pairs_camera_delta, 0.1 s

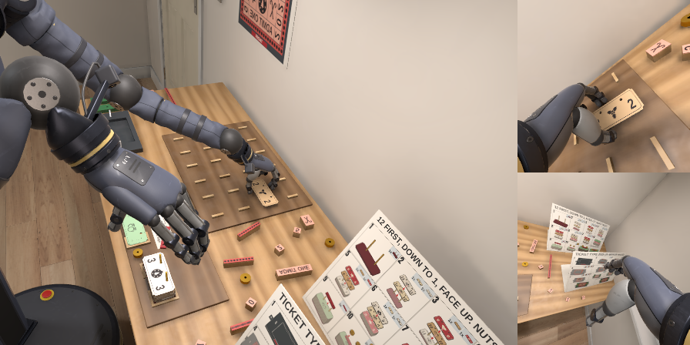R -134 80 538, -10 77 64, 98 19 -8, 96, tips 15 -12 123, 21 106 124, 4 106 125, -13 107 122, -28 104 102. L 7 48 1294, -7 76 64, -91 22 -36, 60, tips 15 -10 124, 24 -84 125, 7 -84 125, -10 -40 66, -21 -39 60. Base. Camera 882, 10 -77 -64

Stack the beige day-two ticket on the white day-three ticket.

R: position x=+0 y=+0 z=+0 thumb thumb_x=+0 thumb_y=+0 thumb_z=+0 | L: position x=+0 y=+1 z=+1 rotation rx=+0.1 ry=+0.0 rz=+0.0 grip=-16 thumb thumb_x=+0 thumb_y=-10 thumb_z=+0 index index_x=+0 index_y=+11 index_z=+0 middle middle_x=+0 middle_y=+10 middle_z=+0 ring ring_x=+0 ring_y=+0 ring_z=+0 little little_x=+0 little_y=-1 little_z=+0 | base forward=+0 left=+0 turn_left=+0.0
